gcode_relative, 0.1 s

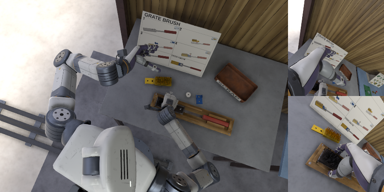R 437 -52 36, 0 0 -100, 98 20 0, 70, tips 15 5 125, 24 89 126, 7 90 125, -10 40 67, -22 39 60. L 478 61 451, 44 -83 -35, -80 -54 27, 96, tips 15 12 123, 21 -106 124, 4 -106 125, -13 -107 122, -28 -104 102. Base. Camera 121 -81 1300, 22 12 -97, 50 -86 1

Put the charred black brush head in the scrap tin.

T1 G91 G1 X0.0 Y0.0 Z0.0 A0.0 B0.0 C0.0 S68.4
T1 M100 (thumb) -0.1 1.6 0.0
T1 M100 (index) 0.0 -2.1 0.0
T1 M100 (middle) 0.0 -2.6 0.0
